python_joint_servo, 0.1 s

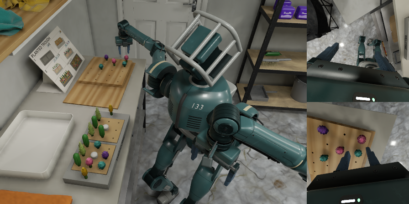R joints 99 140 -75 61 -111 97 -145, -165 -766 135, -7 -15 -99, -89 46 -1, 48. L joints 139 59 -96 111 -52 113 -121, 320 260 352, 0 0 -100, 0 -100 0, 110. Torso joints 363. Base. Camera 727 416 960, -54 -53 -66, -71 70 2
right.servo_j([1.720, 2.445, -1.305, 1.070, -1.944, 1.685, -2.534])
right.gripper.move(0.048)
left.servo_j([2.422, 1.030, -1.669, 1.944, -0.900, 1.977, -2.106])
left.gripper.move(0.110)
torso.move(0.363)
base.move(0.000, 0.000, 0.000)

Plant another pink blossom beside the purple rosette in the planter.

right.servo_j([1.720, 2.388, -1.308, 0.897, -1.983, 1.630, -2.598])
left.servo_j([2.421, 1.031, -1.670, 1.946, -0.901, 1.975, -2.106])
